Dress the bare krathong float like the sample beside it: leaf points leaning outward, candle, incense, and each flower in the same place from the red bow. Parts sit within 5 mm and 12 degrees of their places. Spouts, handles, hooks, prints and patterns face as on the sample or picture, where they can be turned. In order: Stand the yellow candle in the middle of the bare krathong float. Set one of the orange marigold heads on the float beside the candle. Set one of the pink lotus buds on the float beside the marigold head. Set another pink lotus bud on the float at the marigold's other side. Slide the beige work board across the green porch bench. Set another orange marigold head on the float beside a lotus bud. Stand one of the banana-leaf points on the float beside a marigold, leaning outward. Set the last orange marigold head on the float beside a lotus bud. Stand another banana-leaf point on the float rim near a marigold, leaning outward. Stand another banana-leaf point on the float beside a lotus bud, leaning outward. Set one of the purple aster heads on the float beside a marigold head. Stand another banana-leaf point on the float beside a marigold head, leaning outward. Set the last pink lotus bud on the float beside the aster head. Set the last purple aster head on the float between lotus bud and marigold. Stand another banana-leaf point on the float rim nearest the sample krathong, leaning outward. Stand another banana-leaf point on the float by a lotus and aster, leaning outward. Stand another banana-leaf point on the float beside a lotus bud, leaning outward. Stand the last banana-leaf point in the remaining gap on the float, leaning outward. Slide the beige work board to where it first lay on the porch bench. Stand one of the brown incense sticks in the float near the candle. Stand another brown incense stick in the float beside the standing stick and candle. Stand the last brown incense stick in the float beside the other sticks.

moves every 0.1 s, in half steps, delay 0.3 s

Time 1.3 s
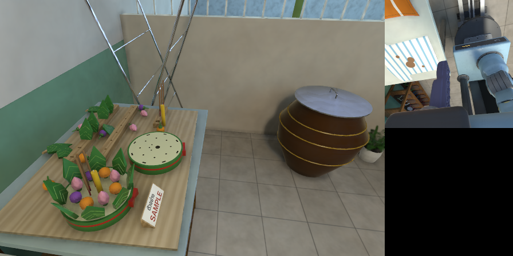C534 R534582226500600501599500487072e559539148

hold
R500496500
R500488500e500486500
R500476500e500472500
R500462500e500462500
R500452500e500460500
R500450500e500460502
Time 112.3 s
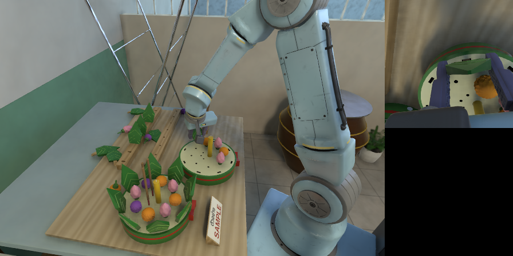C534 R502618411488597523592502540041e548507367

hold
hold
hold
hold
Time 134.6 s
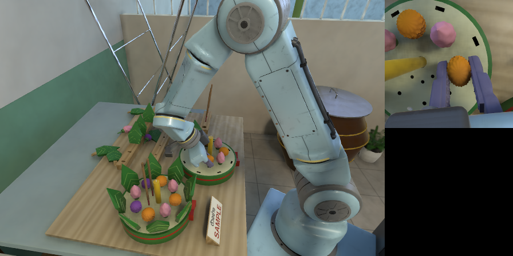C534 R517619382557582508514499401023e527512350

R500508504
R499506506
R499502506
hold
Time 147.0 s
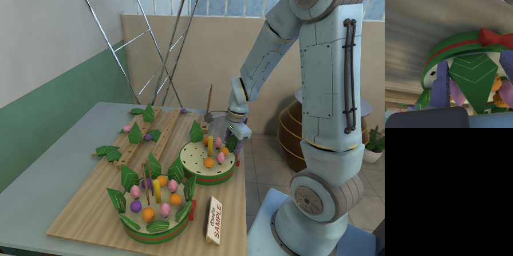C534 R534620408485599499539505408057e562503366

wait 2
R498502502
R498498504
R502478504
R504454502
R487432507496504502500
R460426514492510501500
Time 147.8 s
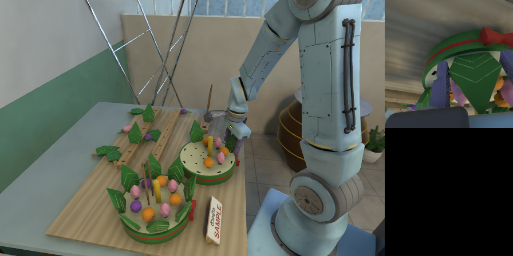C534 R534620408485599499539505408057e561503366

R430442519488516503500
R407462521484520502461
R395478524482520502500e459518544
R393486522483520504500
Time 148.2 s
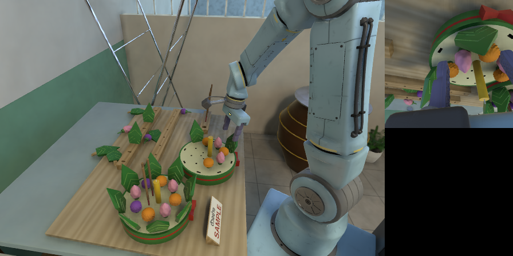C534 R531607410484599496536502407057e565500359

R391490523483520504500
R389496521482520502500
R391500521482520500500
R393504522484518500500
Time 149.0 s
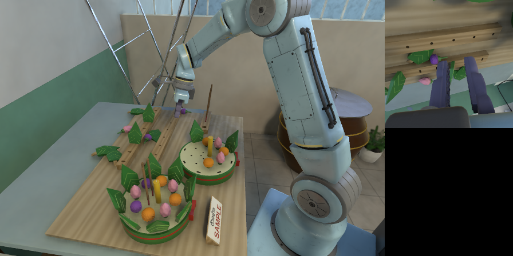C534 R485600419478595477507478403018e542513376

R411548503486516499500
R431562491488512501500
R457558486494506501500
R479546486
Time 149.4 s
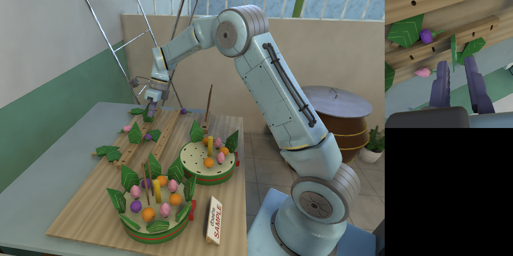C534 R462604423475591468493465407018e527526385

R493526489
hold
hold
hold
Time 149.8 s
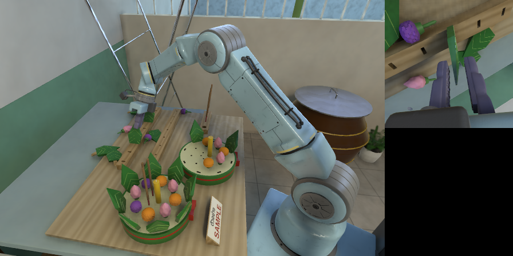C534 R452616420473589464488460409018e519535388

hold
hold
R496516496496494500500
R493532489496490498500
R491538485498492498500
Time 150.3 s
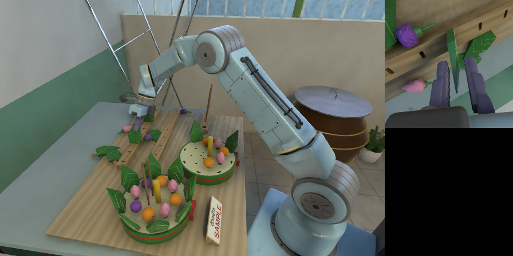C534 R451617420473589464488460409018e518535388

R492530483
R495516487e500504504
R497504490
hold
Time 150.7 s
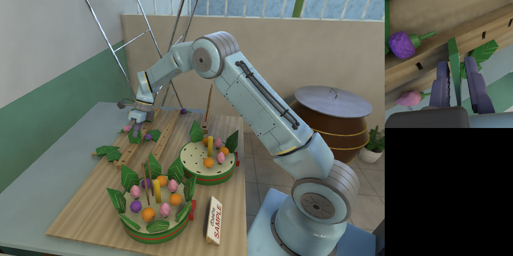C534 R450623417476589461492458409018e516539389

hold
R500500500500500500490
hold
hold
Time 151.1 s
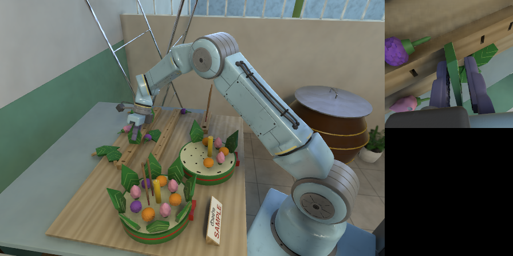C534 R449624416476589461492458409018e516539389

R500500500498500500496
hold
hold
R500482500
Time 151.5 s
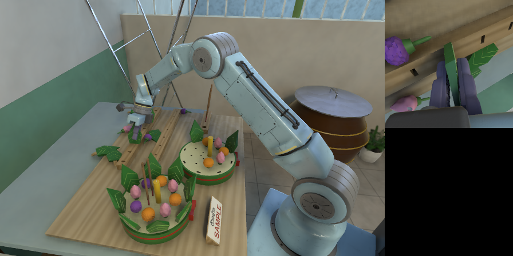C534 R449624416476589461492459409010e516539389

R500462502
R504444504
R508438501500502500500
R530428503502506500500
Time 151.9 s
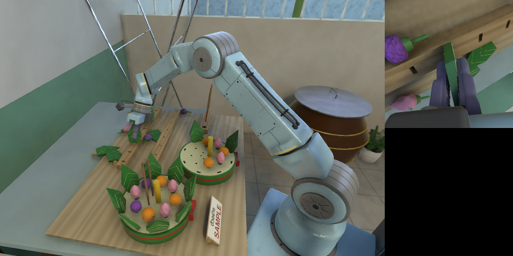C534 R449622416476589461492458410010e516539389

R554420501502508500500
R578430500502508498500
R593446497504510498500
R601460498504510498500
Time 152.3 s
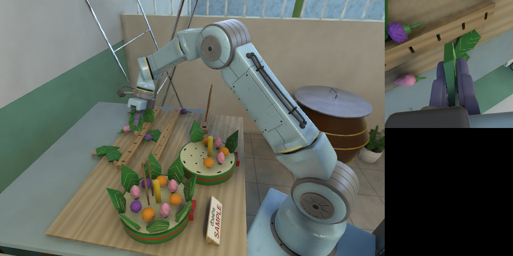C534 R454607417474589463489459409009e521531386

R605472496502510498500
R607486496502510498500
R611492495502510498500
R609502495502510498500
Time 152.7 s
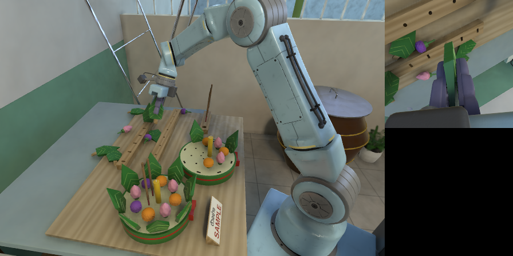C534 R474596416472590467482462409009e535517378

R609510497504510498500
R607520496504510498500
R603532496502510500500
R591550497502510500500
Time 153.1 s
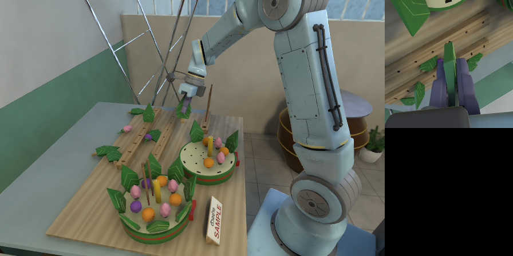C534 R499595415470591471475464410009e549508371

R575562497502510498500
R546562499
R522552500500502500500
R508530501e500506520
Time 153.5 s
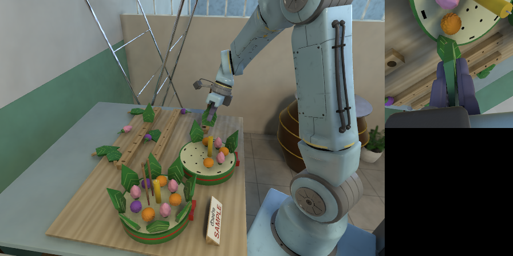C534 R520604414468592476468466412009e558504368

Re505502507
hold
hold
hold
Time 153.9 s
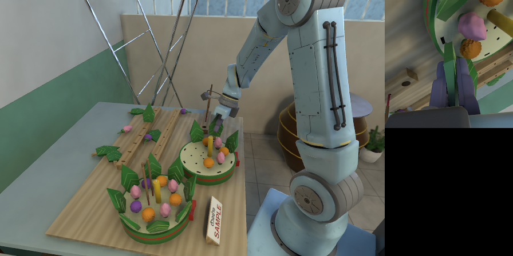C534 R525613414468592477466466412009e558506373

hold
R500504500504504496500
R500508500509506493500
R500508498
R502508498
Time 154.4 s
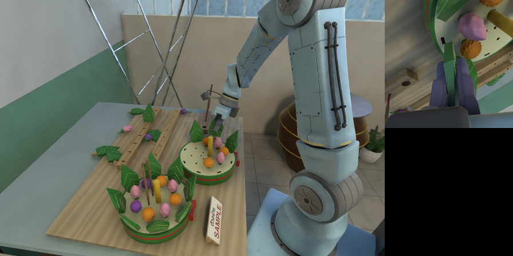C534 R525613414468592477466466412009e558506373

R502510498500500498500
R500510498
R500510500
R500510500
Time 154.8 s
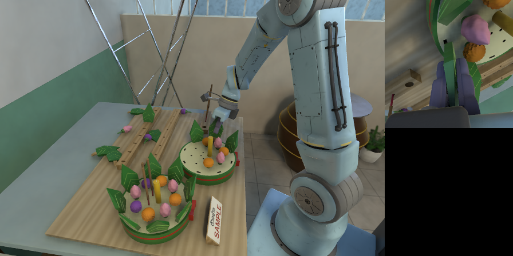C534 R525614414470594481463471412009e558506372

R498508500
R498506500
hold
hold
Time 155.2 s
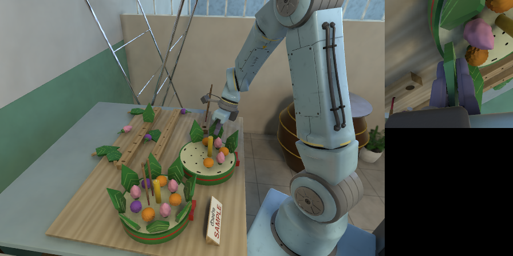C534 R525616414471594481463471412009e557506373

R498516500
R500526500
R500532500
R498534500500500500500
R498526500
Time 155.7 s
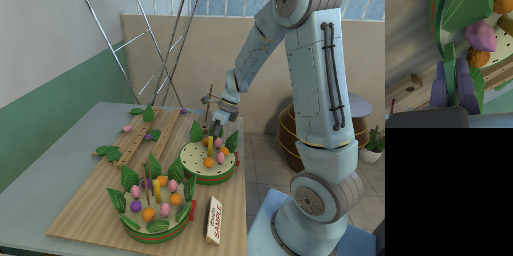C534 R525617414471594481463471412009e557507374

hold
R500514500
R500510500500500498505
hold
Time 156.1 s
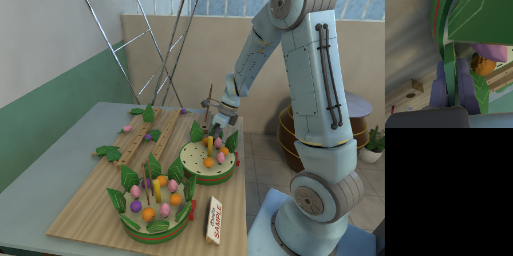C534 R525620414470594481463470412009e555508376

hold
R498508498
hold
hold
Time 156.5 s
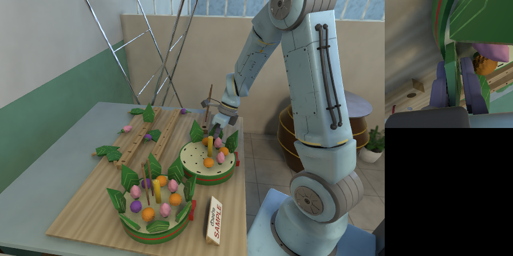C534 R525621414470594481463471412014e556508376

R498508498
R500504500
R506486505
R513462509
R521434514
R522418518500498500500
R506426519504490500500
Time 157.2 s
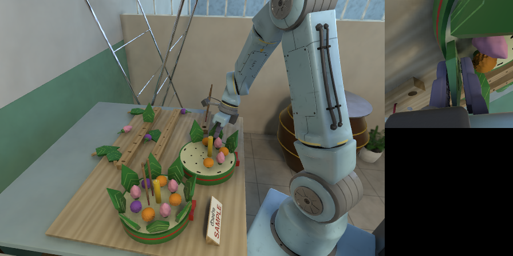C534 R526618415471594481463471412014e556508376

R482444516510478499486
R456464516514464499500
R436478518516456500500
R428492517516452500500
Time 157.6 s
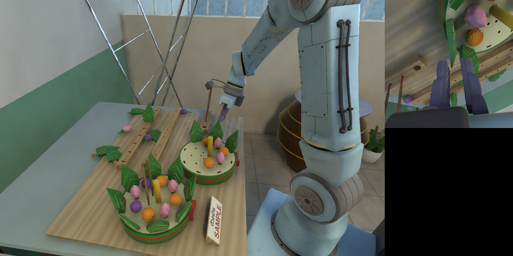C534 R528603419472594482468473409014e561504368

R426498513516452500500
R426502513516452500500
R424506515516452500500
R426510515516452500500
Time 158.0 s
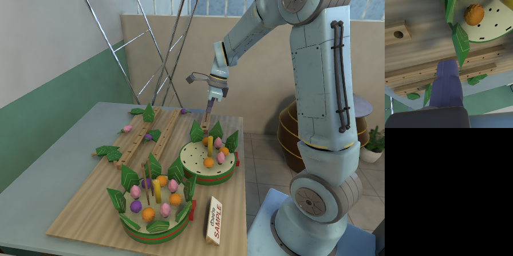C534 R515598422478596485500484401000e557505368

R426512513514450499500
R427516511512450497500
R428520513512452497500
R429522511512452497500e459532530
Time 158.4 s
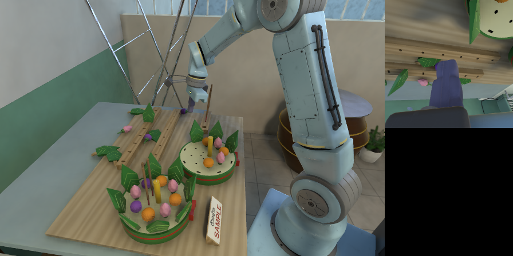C534 R498600425483598489536496407000e549509372

R431524511510452497500
R432528513511450495500
R433532511511450495500
R437538510509450495500
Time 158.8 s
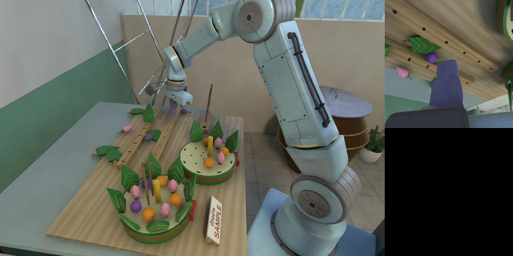C534 R482604428490599493568502427000e539515378

R443544510509450495500
R449550509507454495500
R461552506507458495500
R476550504504470496500
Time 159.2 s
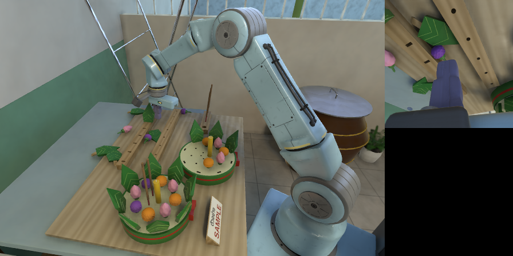C534 R468612430496600497591502458000e528525384

R486540501502484498500
R496524502
R500508502500498500500
hold
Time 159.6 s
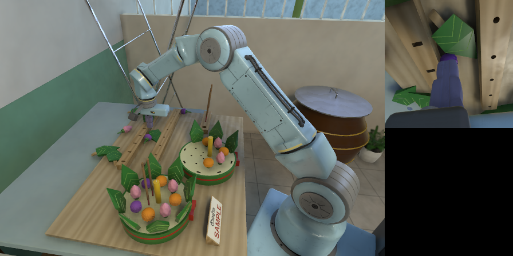C534 R461622431500600500599500484000e520534388

hold
R500516500
R502530500
R502534500
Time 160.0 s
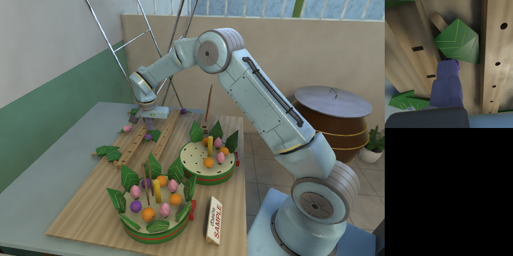C534 R460624432500600500599500486000e519536389

R500524498
R498514496
R499504490
R503500488
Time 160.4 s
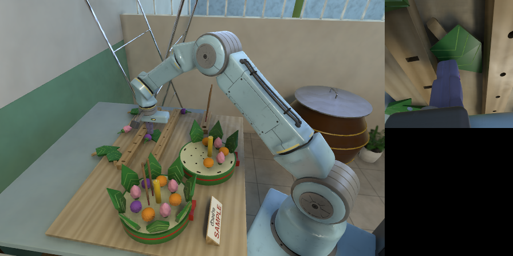C534 R461630432500600500599500486000e518538390

R503500488
R505500488
R505500488
R505500488
